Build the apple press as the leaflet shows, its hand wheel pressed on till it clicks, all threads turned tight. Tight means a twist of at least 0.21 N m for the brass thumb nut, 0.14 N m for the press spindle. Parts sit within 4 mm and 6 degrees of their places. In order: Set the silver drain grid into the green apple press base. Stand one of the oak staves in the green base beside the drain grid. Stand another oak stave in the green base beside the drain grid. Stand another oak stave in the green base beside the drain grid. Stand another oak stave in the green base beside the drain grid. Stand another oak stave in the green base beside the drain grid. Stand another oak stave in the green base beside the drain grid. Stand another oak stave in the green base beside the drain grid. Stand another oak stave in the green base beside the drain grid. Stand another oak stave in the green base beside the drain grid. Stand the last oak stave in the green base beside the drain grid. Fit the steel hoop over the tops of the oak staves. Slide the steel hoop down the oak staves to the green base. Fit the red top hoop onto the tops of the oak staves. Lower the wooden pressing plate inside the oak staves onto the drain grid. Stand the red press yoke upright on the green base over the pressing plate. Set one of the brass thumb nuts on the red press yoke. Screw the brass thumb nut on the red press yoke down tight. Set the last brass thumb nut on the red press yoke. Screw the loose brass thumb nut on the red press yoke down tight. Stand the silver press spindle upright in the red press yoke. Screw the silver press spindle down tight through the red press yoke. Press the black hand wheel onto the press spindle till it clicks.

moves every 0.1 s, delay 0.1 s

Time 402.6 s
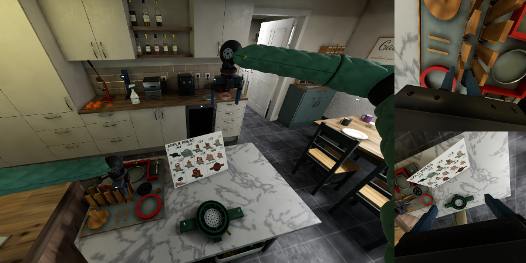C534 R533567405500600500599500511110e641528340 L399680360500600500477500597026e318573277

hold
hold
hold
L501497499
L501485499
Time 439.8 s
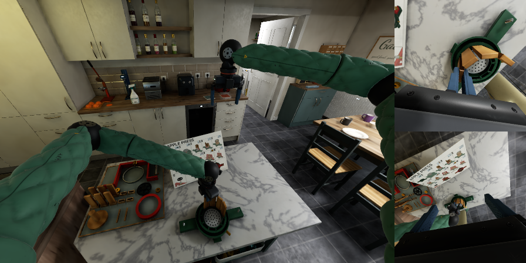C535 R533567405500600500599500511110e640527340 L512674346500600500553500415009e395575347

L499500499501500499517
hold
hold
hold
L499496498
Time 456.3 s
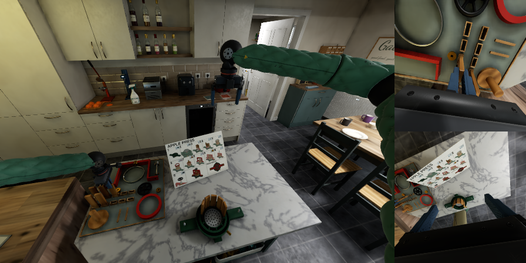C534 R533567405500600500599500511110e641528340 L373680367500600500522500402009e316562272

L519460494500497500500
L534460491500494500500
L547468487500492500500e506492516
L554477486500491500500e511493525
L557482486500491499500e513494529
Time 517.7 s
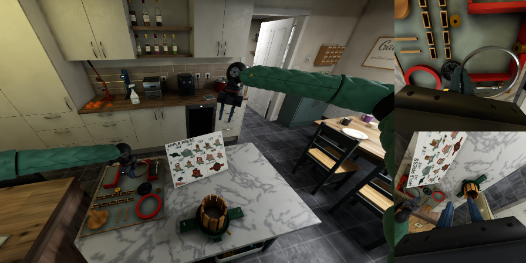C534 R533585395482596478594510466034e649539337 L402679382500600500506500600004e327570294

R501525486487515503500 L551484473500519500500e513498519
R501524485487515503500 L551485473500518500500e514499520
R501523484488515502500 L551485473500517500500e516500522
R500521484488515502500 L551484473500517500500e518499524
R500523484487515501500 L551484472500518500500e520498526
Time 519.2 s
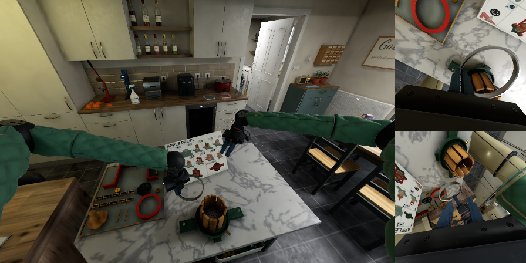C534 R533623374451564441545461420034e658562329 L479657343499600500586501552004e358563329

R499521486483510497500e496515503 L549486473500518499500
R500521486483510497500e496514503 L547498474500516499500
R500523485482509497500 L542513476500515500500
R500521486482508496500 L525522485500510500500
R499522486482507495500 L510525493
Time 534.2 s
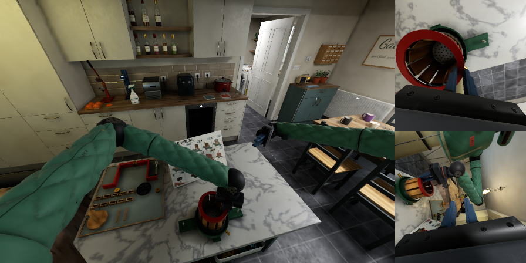C535 R573612384423500436500400500020e669565313 L534668329500600500596500471015e416575353

hold
hold
hold
L499500498500500500531
hold
hold
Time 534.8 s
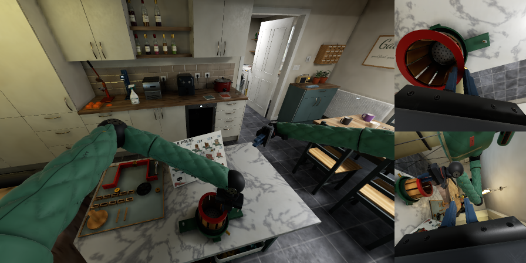C534 R573612384423500436500400500020e669565314 L534669329500600500596500471017e416576353

L499499499
hold
hold
L498491499
L496477499500499500500
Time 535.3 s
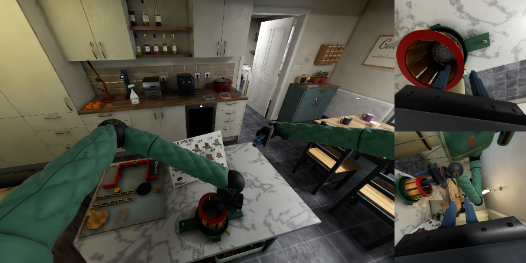C535 R573612384423500436500400500020e669565313 L534669329500600500596500471046e416576353

L485471499500496500500
L466476499500492500500e467483495
L450486500500488500500
L444496500500487500500
L442504500500486500500
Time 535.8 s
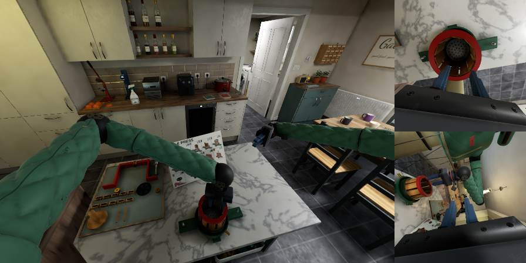C534 R573612384423500436500400500020e668565314 L519659329500600500599500483046e402569351

L442506501500486500500e446501479
L444506501500486501500
L443506501500486501500
L443506499500486500500
L442506500500486500500e445500466
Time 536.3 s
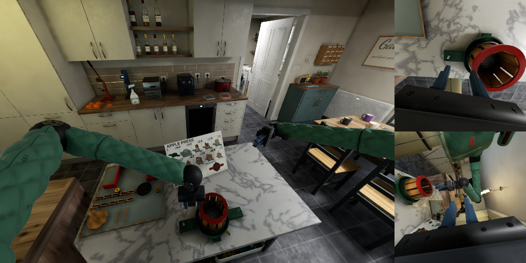C535 R574612384423500436500400500020e669565313 L491663330500600500600500508046e374570339

L442505500500486500500e449498464
L442506501500486501500e451496463
L441506500500486501500e451497459
L442506500500486500500e453497456
L443505501501486500500e456498454
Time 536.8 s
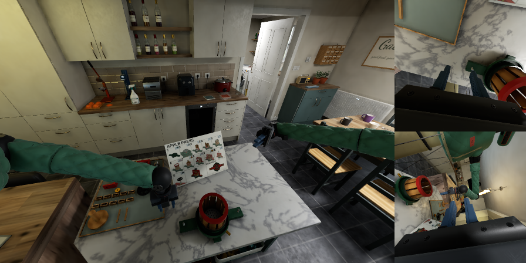C534 R574612384423500436500400500020e670565314 L461667331500600500595500532046e346569319

L443506501501486500500e460498453
L442506500500486501500e463499452
L443506500500486500500e468497453
L442506500500486500500
L443506501500486500500
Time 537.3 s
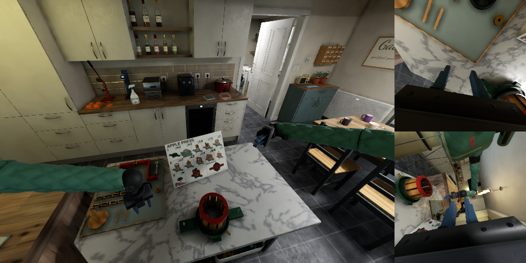C534 R574612385423500436500400500020e670565314 L433670332500600500584500555046e325567293

L442506501500486501500
L443506501500486500500e480496456
L443505500500486500500e483494458
L441505501500486500500e485496458
L442506500500486501500e488498462
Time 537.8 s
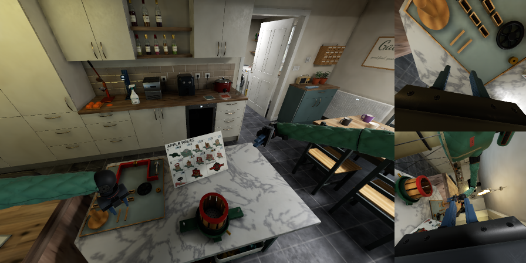C534 R574612385423500436500400500020e670565314 L404673332500600500567500574046e312565266

L443506500500486501500e490499465
L442506501501486500500e492497467
L443506501501486500500
L450506501500487500500
L461507500500490501500
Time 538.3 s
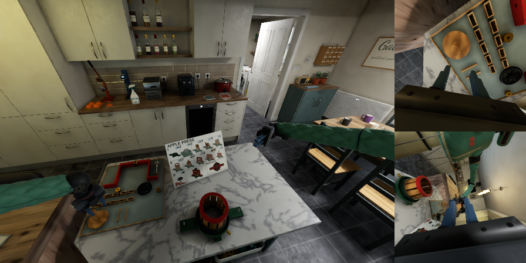C534 R574612385423500436500400500020e671565315 L375677333500600500547500588046e307564244

L476505500500494501500
L491502499
hold
hold
L501498499
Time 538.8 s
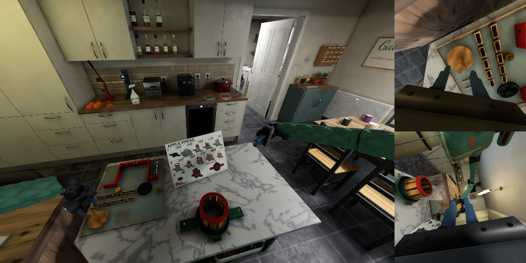C534 R574612385423500436500400500020e671565315 L366679333500600500540500591046e306564239

hold
hold
hold
L501499499
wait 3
L500508498
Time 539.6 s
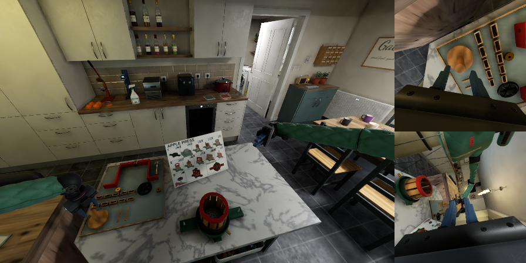C534 R574612385423500436500400500020e671565315 L367679333500600500541500591046e306564239

L500518498
L500523499
L500519499
L500512499
hold
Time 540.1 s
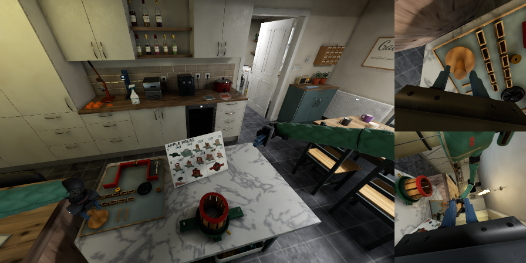C534 R574612385423500436500400500020e671565315 L367687333500600500541500591046e307566243

hold
hold
L500498499500500500460
L500499499500500500460
L500499499500500500460
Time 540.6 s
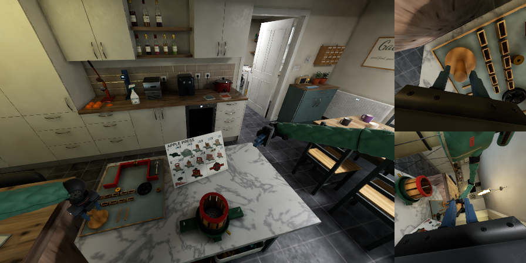C534 R574612385423500436500400500020e671565315 L367688333500600500541500591046e307567243

L500499499500500500469
hold
hold
L505494499500501500500
L512485499500503500500e501495509
L526478499501507500500e502495513
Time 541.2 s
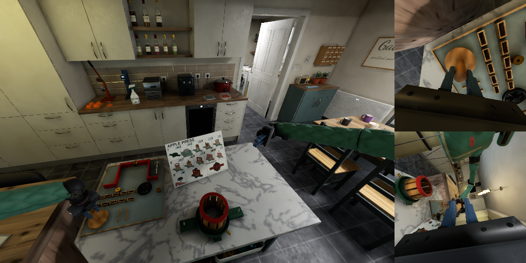C534 R574612385423500436500400500020e671565315 L367688333500600500541500591027e307567243

L541478499500511500500e504497524
L553481499500514500500e507500535
L556481499500515500500e509501539
L558480500500516500500e511501543
L556482499500515500500e513501545
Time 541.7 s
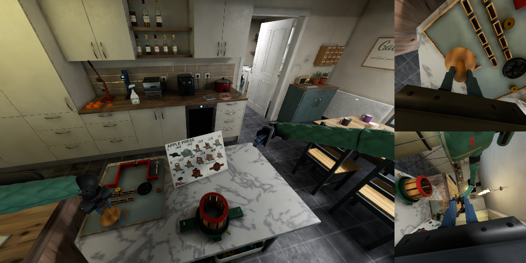C534 R574612385423500436500400500020e670565315 L388678333500600501558500582027e309565253

L555482499500515499500e517499549
L555482499500515499500e518498550
L556482498500515500500e522498554
L556482498500515500500
L556482499500515500500
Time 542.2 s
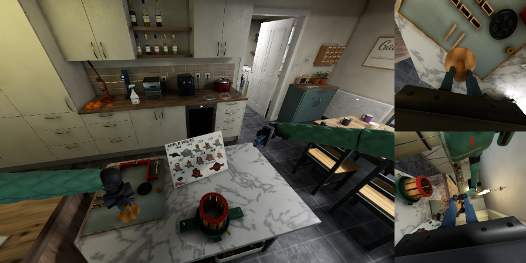C534 R574612385423500436500400500020e670565314 L416670333500600500577500563027e316564275

L556482499500516499500e531500554
L556482499500516499500e534496555
L555481499500515500500e537494555
L555482498500515500500e542497554
L554482498500515500500e542498550
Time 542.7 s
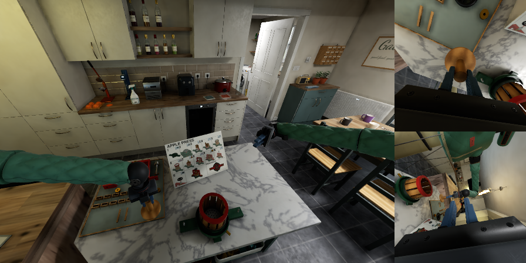C534 R574612385423500436500400500020e670565314 L445661333500600500592500540027e331563301

L553482499500515499500e544495547
L555482499500515499500e548494547
L554482499500515500500e549494544
L554482498500515500500e552493542
L555482498500515500500e553493539
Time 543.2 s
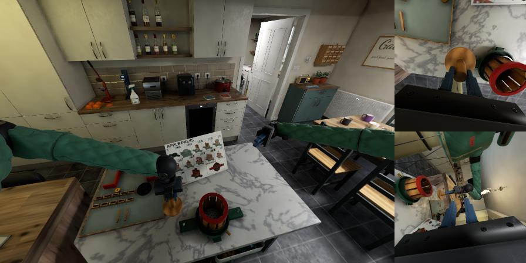C534 R574612385423500436500400500020e670565314 L473653333500600500599500514027e353560325

L555482499500515500500e554495536
L555480499500515499500e556494531
L555483498500515499500e555496529
Re494505508 L555485499500515499500e556496526
L553492499501515500500e558501523
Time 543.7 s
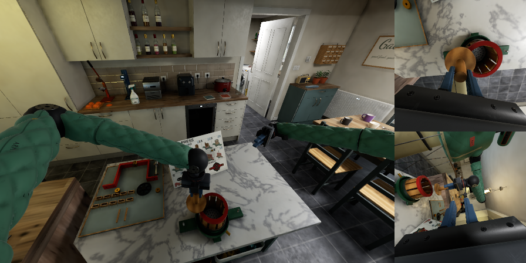C535 R574613384423500436500400500020e669565314 L501644333500600500599500487027e380556343

L542505498500512500500e546509517
Re494501508 L523516499500507499500e527515509
L507520499
L499512498
L498501499
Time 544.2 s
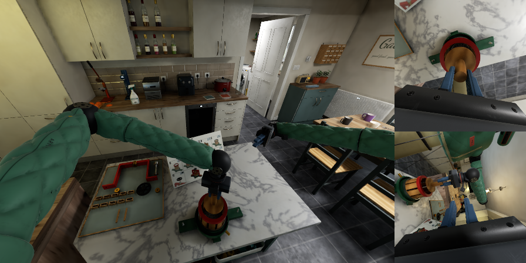C535 R573612384423500436500400500020e668565313 L518648334500600500595500470027e398559350

hold
hold
L500510499
L499523499
L498537499
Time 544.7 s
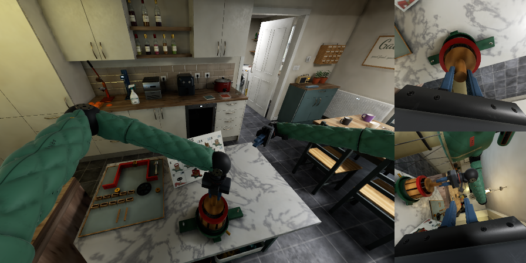C534 R573612384423500436500400500020e669565313 L519650334500600500595500470027e399560351

L498544499e507529500
L498547499e509528500
L499544499
L499534498
L499524498
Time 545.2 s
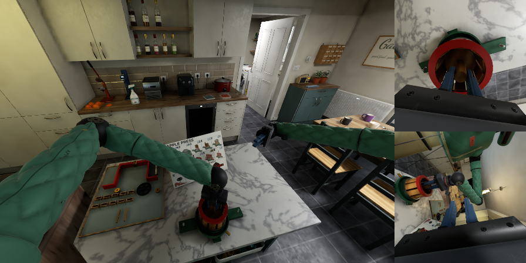C535 R573612384423500436500400500020e669565313 L519672334500600500595500470027e401574350

L499518499
L499514499
L499508498
hold
L499501499
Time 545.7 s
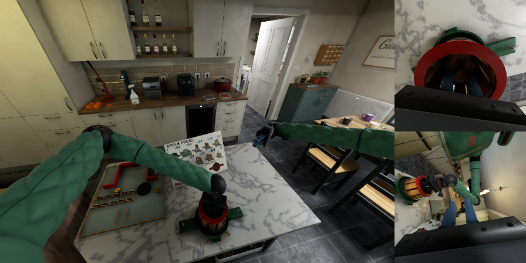C534 R573612384423500436500400500020e669565314 L519682334500600500595500470027e402581350

hold
L499501499500500500510
hold
hold
hold
L499496498
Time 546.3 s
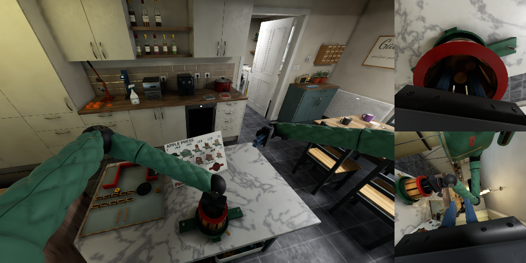C534 R573612384423500436500400500020e669565314 L519682334500600500595500470037e402581349

L499483498
L499468498e499480503
L498453500e496471503
L495445503e490467501
L487443508498499500500e480467497
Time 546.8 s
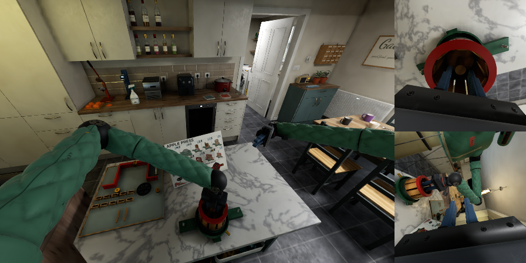C535 R573612384423500436500400500020e669565313 L518671334500600500595500470037e401574350

L479447514496497500500e475467494
L469458521494496500500
L462469527494495500500
L456481532493494501500
L454492534492494501500
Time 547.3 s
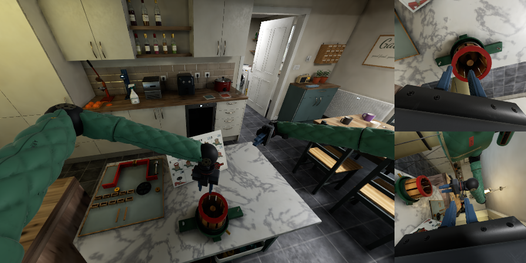C535 R573610384423500436500400500020e669564313 L507647343500600493597498475037e385557345

L453499535492494501500e466504483
L454502534492494500500e471506484
L455503533492494501500e478505487
L453504534492494501500e479508487
L454502534493494501500e483507489
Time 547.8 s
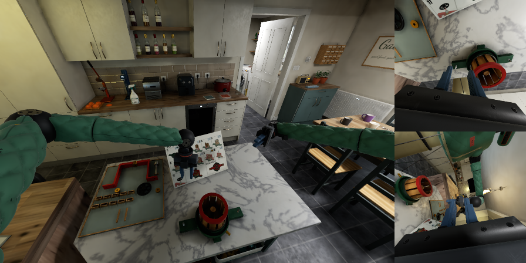C535 R574612384423500436500400500020e670565313 L484647361501598479599496486037e367559335

L454503534493494500500e487508491
L454502534492494500500e490507493
L453502534492494501500
L454502534492494501500
L456502533493494501500
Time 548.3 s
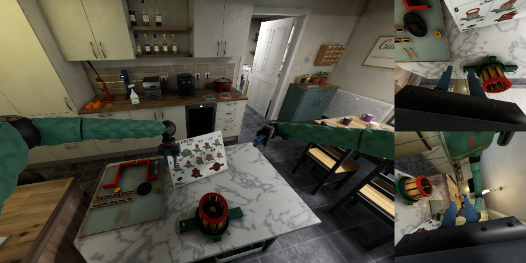C535 R574612384423500436500400500020e670565313 L460649379504594465600495498037e357560329

L455502534493494501500e505509503
Re493503509 L453501535493494501500e507507505
L454502534493494500500e510508507
L454504534493494500500e513512509
L456506534493495501500e520513514
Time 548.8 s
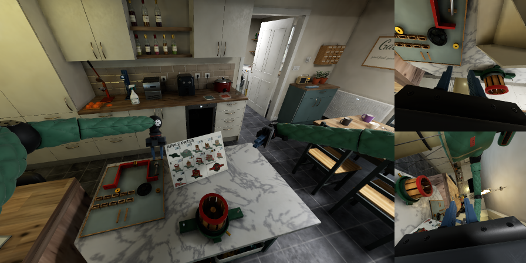C535 R574613384423500436500400500020e670565313 L437651397508588453600496509037e356564327

L457512533493495501500e526518518
L460521530493495501500e531524520
L463529527494495501500e534529519
L469541522495496501500e540535520
L476547517497497501500
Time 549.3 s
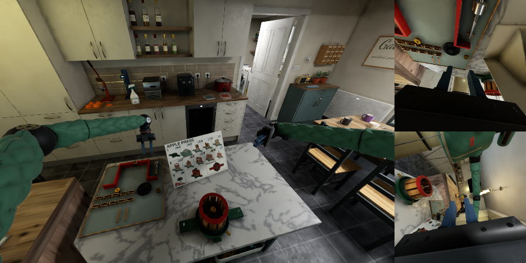C535 R574612384423500436500400500020e670565313 L416659413512581443598499519037e364571332

L485552511498498501500
L490555506
L496547501
L498538498e539531512
L500520498e531520510
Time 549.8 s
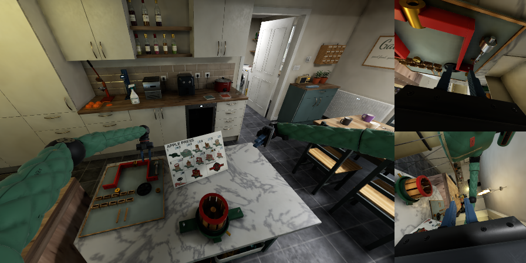C535 R574612384423500436500400500020e670565312 L408685419514579440597500523037e378589337

L500506498e524513509
L500500498500500500500
hold
hold
L499511498500500500495
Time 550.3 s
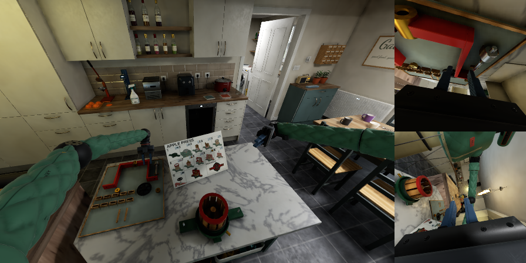C535 R574612384423500436500400500020e670565312 L408690420514579440597500523037e381591338

L499523497
L500530496
L500525497
L500515497
hold
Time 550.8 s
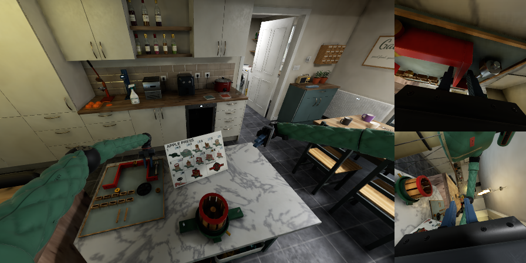C535 R574612384423500436500400500020e670565312 L408701419514578440597500523032e387599338

L499498497
hold
hold
hold
L500499498500500500468
